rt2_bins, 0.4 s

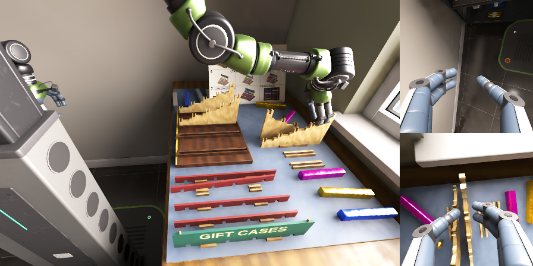R 107 -868 140, -5 -34 -94, -100 2 5, 21, tips 0 -20 145, 12 19 147, -12 19 147. L 302 140 111, 42 -11 -90, -91 -2 -42, 36, tips 0 27 146, 12 -26 147, -12 -26 147. Base. Camera -401 -386 523, 77 -7 -64, -9 -100 1

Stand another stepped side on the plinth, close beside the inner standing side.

0 129 128 107 128 128 128 212 128 128 128 128 128 128 128 128 128 128 128 128 128 128 128 182 128 128 128 128 128 128 128 128 128 128 128 128
